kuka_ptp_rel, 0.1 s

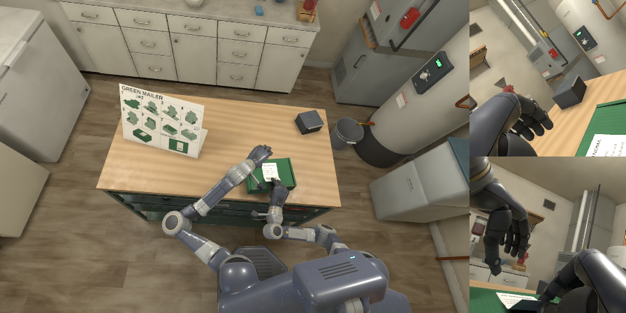R joints 7 32 -83 107 -63 -97 92, 479 4 981, 86 2 -51, 47 -39 79, 0, tips 14 42 124, 17 52 125, 6 45 63, -10 43 56, -22 41 51. L joints 45 73 -75 99 68 -38 7, 575 42 1023, 37 -37 -85, -60 60 -53, 50, tips 15 -14 124, 21 -79 126, 4 -79 125, -12 -80 122, -27 -82 109. Torso joints 520. Base. Camera 108 287 1972, 45 -9 -89, -3 -100 9

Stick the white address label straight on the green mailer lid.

L: PTP_REL {A1 -2.62, A2 -0.64, A3 -0.03, A4 -1.32, A5 -2.83, A6 0.15, A7 1.87}
